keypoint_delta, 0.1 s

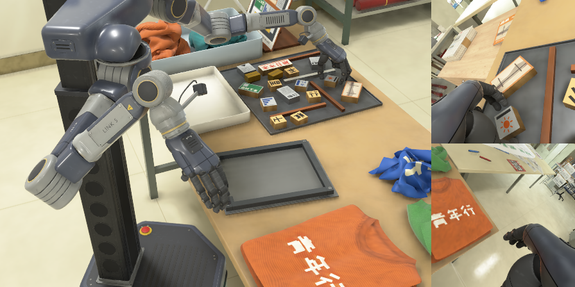R -54 797 911, 0 100 0, 72 0 -69, 96, tips 15 -12 123, 21 106 124, 4 106 125, -13 107 122, -28 104 102. L 364 1034 1746, 0 100 0, -90 0 43, 53, tips 15 -13 124, 24 -81 125, 7 -81 125, -10 -40 66, -21 -39 60. Base. Camera 1063, -2 60 80, 100 4 0

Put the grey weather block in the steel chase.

R500500500r500500500 L500500500505500498495500502t500495500i500504500m500504500r500500500l501500500 B500500500
